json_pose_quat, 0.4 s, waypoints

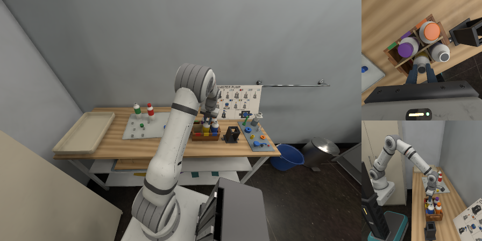R -40 -566 167, 0 0 -100, -99 16 0, 21. Base. Head -72 43. Camera -51 72 751, 22 -70 -68, -95 -31 0
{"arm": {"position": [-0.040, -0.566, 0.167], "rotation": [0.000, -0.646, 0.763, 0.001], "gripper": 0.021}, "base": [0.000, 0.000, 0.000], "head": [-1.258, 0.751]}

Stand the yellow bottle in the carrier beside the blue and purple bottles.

{"arm": {"rotation": [0.001, -0.647, 0.762, 0.001], "gripper": 0.046}}
